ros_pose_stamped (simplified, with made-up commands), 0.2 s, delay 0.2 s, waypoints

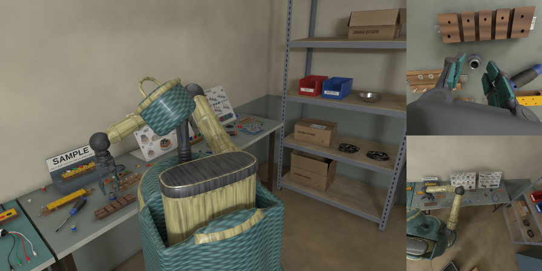R 475 227 62, -1 0 -100, -1 100 0, 48. Base. Camera -663 253 735, 84 -38 -39, -43 -90 -6
pose: {position: {x: 0.4754, y: 0.2268, z: 0.0617}, orientation: {x: 0.004, y: -1.000, z: 0.000, w: 0.004}}
gripper: {position: 0.0478}
base: {forward: 0.0000, left: 0.0000, turn_left: 0.000}

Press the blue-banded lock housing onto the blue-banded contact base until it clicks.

pose: {position: {x: 0.4742, y: 0.2260, z: 0.0287}, orientation: {x: 0.004, y: -1.000, z: 0.001, w: 0.004}}
